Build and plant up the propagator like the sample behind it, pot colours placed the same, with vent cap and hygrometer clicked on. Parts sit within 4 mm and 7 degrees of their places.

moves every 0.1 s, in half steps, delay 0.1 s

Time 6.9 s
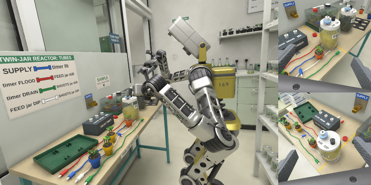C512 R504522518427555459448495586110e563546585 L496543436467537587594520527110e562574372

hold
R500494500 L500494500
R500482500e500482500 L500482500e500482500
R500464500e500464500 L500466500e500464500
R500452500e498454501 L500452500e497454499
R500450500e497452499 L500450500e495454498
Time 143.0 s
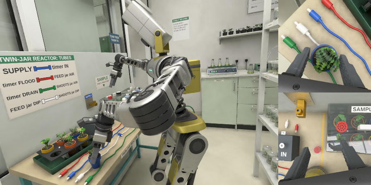C512 R444542534458591505514500599059e517512579 L444592386460591494486500599057e504528329

hold
L500500500500500500497
hold
L500500500500500500497
hold
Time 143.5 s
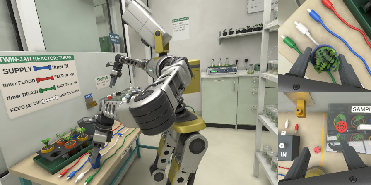C512 R444542534458591505514500599059e517512579 L444592386460591494486500599051e504528329

L500500500500500500497
hold
L498488501
L494468502500498500500
L478452505500496500500
L452446510500494500500e463478516
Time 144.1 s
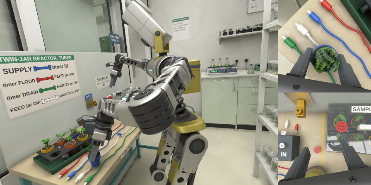C512 R444542534458591506514500599059e517512579 L444589386460591494486500599049e504527329

L429450513500492500500e448480526
L414458517500490500500e439488537
L406466518500490500500e433490548
L402472520500490500500
L402474520500490500500
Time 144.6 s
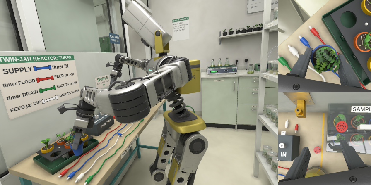C512 R444542534458591506514500599059e517512579 L422576390461592491477500597049e487522340

L404476519498490501500
L416480518498490501500
L436484514501492502500
L462490507
L485496500499498503500
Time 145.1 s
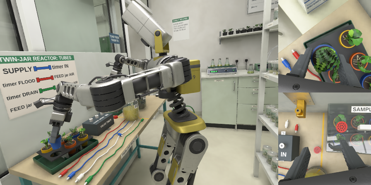C512 R444542534458591506514500599059e517512579 L401571395462592488470500595049e476521353

hold
L500500500
hold
L500514500
L501540502500502500500
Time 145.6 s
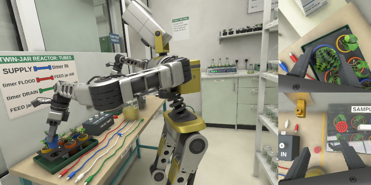C512 R444542534458591505514500599059e517512579 L399570395461591487469500595049e475520354

L501560502
L501566502
L501558502
L500544500
L500526500
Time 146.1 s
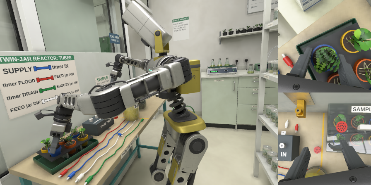C512 R444542534458591506514500599059e517512579 L399585395461591487470501595049e475528356

hold
L500502500
hold
hold
L500500500502500499511
hold
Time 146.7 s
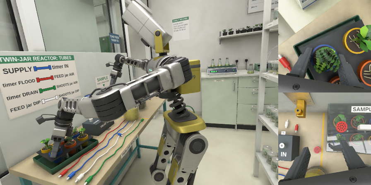C512 R444542534458591505514500599059e517512579 L399588395461591487470500595049e475529356

hold
hold
L500486500
L500462500
L505438496
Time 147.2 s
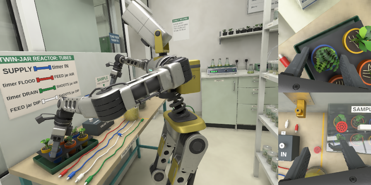C512 R444542534458591506514500599059e517512579 L399584395461591488470500595060e475527355

L517428489
L534428477e522460460
L552432463498498501500
L567440452
L576448448500498500500
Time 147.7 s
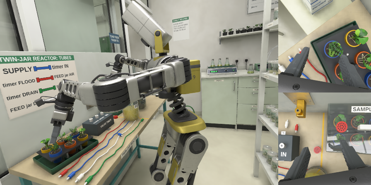C512 R444542534458591505514500599059e517512579 L410565388461591487469500595060e483518344

L579456447500496500500
L579462445
L581464444499496498500
L582468443
L582470443500496500500
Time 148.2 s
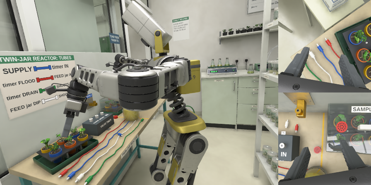C512 R444542534458591505514500599059e517512579 L430555374461591486466500594060e498515331

L584470443
L584470443500496500500
L582472443
L582472443499498498500
L581470444499496498500
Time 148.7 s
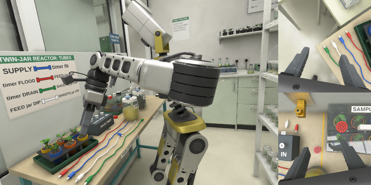C512 R444542534458591505514500599059e517512579 L454547357461591484464500593060e530512320

L570474451
L553482462500498500500
L532488478
L513494490
hold
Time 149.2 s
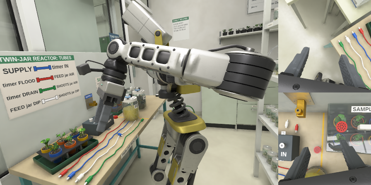C512 R444542534458591505514500599059e517512579 L467542349461591484462500592060e547512321

hold
hold
B496500500
B485500500
L503500501 B470500501
B457500501
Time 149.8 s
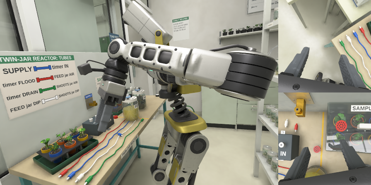C512 R446543534459591506514500599059e519512580 L468542349461591484462500592060e549512321

B447500501
B442500502
B443500502
B449500501
B458500501
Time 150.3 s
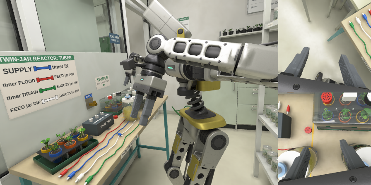C512 R474542537458591505513500599059e546512583 L498542352461591483461500592060e578512325

B471500501
B487500500
hold
hold
hold
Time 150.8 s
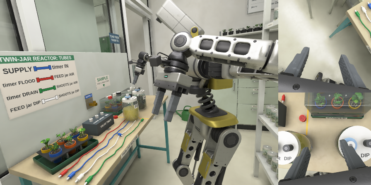C512 R487542538458591505513500599059e559512584 L511542354461591483461500592060e591512326

hold
hold
hold
R496502526500502500503
R492504553
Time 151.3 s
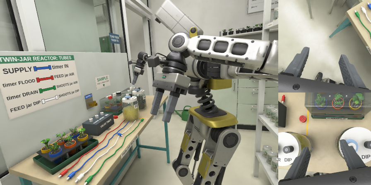C512 R486542538458591505513500599059e558512584 L510542354461591483461500592060e591512326

R489506578501504502500
R487506594501504502500
R484506602501504502500
R485508604501506502500
R485508604501506502500e522504502
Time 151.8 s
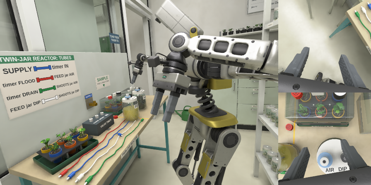C512 R483544562457590507517500599062e572512585 L511542354461591483461500592060e591512326

R484508602501506502500e513506499
R484506602e504504500
R486506601501504502500e498502501
R484506602501506502500
R483508600501506502500
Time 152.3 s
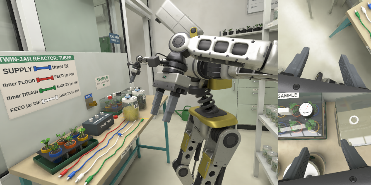C512 R479546590457590509521501598062e572513585 L511542354461591483461500592060e591512326

R483508600501506502500
R484508602
R483506600503504501500
R485506595503506501500
R488504574
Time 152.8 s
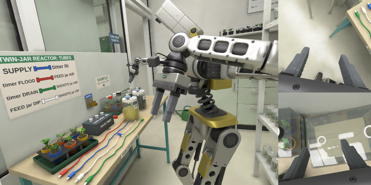C512 R474548618456589511526501597062e563512585 L510542354461591483461500592060e591512326

R489504552501502502500
R494502526501502502500
hold
R500498500
hold
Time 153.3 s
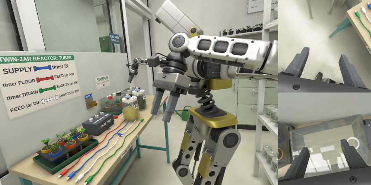C512 R473549628456589512527501596062e558512584 L511542354461591483461500592060e591512326

R500504500
R500520500
R500538500
R500554500
R500562500
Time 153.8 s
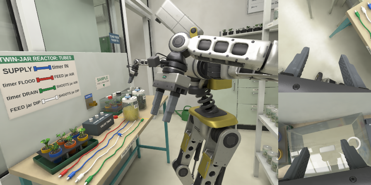C512 R473555628456589512527500596062e559512584 L511542354461591483461500592060e591512326

R501556502
R501544502
R502532499
R502526499
R500514500
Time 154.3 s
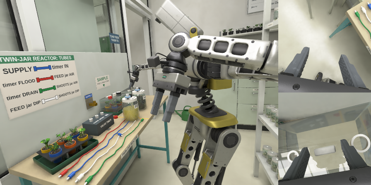C512 R473567628456589512527500596062e559513584 L510542354461591483461500592060e591512326

hold
R500500500
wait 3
R499500498
R497500499
hold
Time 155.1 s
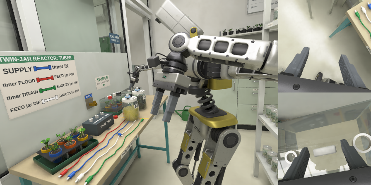C512 R473568628456589512527500596062e559513584 L511542354461591483461500592060e591512326

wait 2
R500500500500500500460
R500500500500500500460
R500500500500500500460
R499500498500500500461
hold
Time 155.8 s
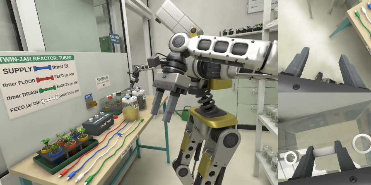C512 R473568628456589512528500596039e559513584 L511542354461591483461500592060e591512326

hold
R500484500
R500458500
R500424500
R500400500
R500392500
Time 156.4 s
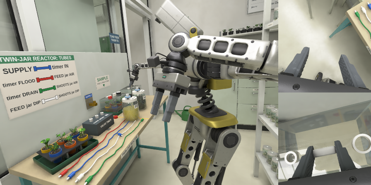C512 R473557628456589512527500596039e559512584 L510542354461591483461500592060e591512326

R497394497
R489406485500502500500
R478420468500504500500
R465432447501504502500
R458440431501506502500
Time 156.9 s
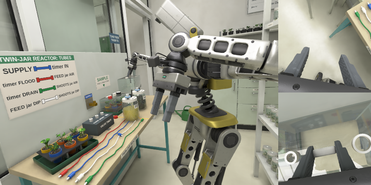C512 R471534624457589513529500596039e553511584 L511542354461591483461500592060e591512326

R453448418500508500500e465490489
R450458410500508500500e462486488
R450466406500510500500e463486485
R454472404500510500500
R455474402500508500500
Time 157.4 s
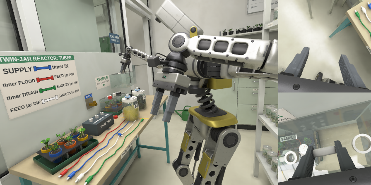C512 R458521602458589517537500593039e543508581 L511542354461591483461500592060e591511326

R458480398498508501500
R460482398498510501500
R462484399500510500500
R465486395500510500500
R470488396500510500500
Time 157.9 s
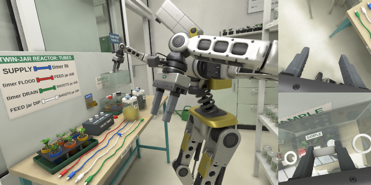C512 R447516575459589520545500589039e529505574 L510542354461591483461500592060e591512326

R473488394500510500500
R475490393501510502500
R477492393501508502500e450480452
R481494391500508500500e449478445
R483494390498510501500e455474443
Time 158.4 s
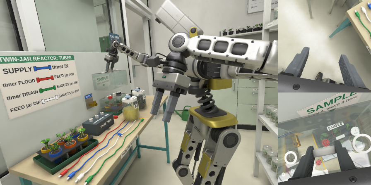C512 R439513543461589525554500584039e512500560 L510542354461591483461500592060e591512326

R487498391498510501500e464464444
R491498391500510500500e471452441
R493500390500510500500e474448433
R495502389500510500500e477456429
R500504390500510500500e477466425
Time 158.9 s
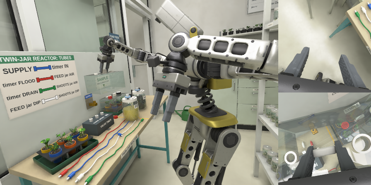C512 R435513513464589528563500578039e503489542 L511542354461591483461500592060e591512326

R502508391500510500500e478474420
R505514392500510500500e478486416
R507520393500508500500e482488416
R512526393500508500500e488490414
R513532397499508503500e489498416
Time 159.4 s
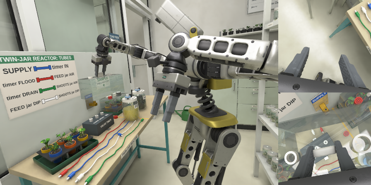C512 R437518484467589532570500572039e498484519 L510542354461591483461500592060e591512326

R514542403501508502500
R513554417500508500500
R512566434
R508564458500502500500
R506556478500502500500
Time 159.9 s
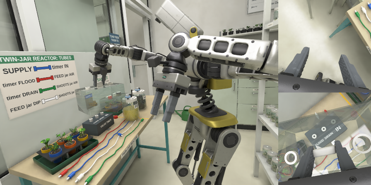C512 R440532461469589534574501567039e496490503 L510542354461591483461500592060e591512326

R502540490
R501518497
hold
hold
R500498500
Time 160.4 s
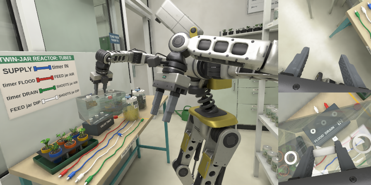C512 R440539459469589534575501566039e495493502 L510542354461591483461500592060e591512326

B502500499
B510500491
B525500478
B539499466
R493504503 L492502501 B546498460
B542498463
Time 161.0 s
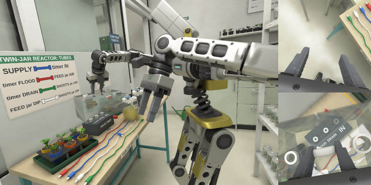C512 R432539466471589536579501562039e488493506 L496542357460590486467500594060e574512325

B529499474
B512500491
R506492494 L508498498 B504500509
R506494494 B507500527
L501500497 B515501543
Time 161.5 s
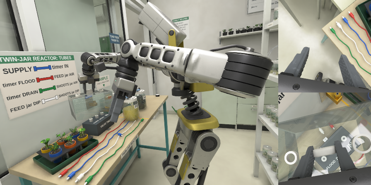C512 R419539476474589537583501556039e478493512 L475542363459591488473500596060e551512325

R495502498 L496502497 B522501555
R498500496 B526501564
L502500499 B527502568
B527502567
B525501562
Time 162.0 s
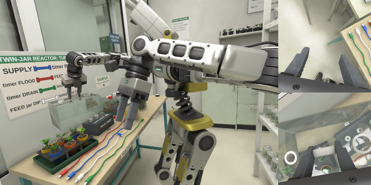C512 R405539440466589530567501574039e453493486 L487542343463591479451500587060e572512325

B521501553
B515501539
B509500523
L500500502
R501498506
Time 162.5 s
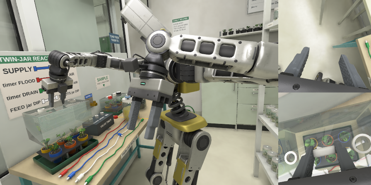C512 R401539415462589525555500583039e442493471 L496542332467591474439500579060e581512327

L498500502
hold
R500498498 L500500498
hold
hold
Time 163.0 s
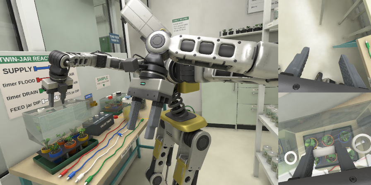C512 R401539417462589525556501583039e442493472 L495542332467591474439500579060e580512327

R489500506
R479502511
R483502510
R495500505500498500500
hold
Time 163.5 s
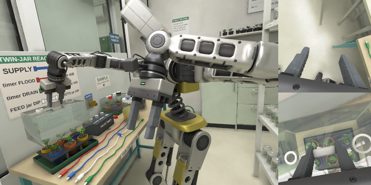C512 R398540418462589525556501583039e442493473 L495542332467591474439500579060e580512327

hold
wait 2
R502498500
R504498499
hold
hold
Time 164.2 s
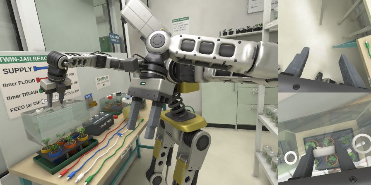C512 R398540418462589525555500584039e442493473 L495542332467591474439500579060e580512327

hold
R511510492500502500500
R520524485
R518542485
R509552493
R504562499
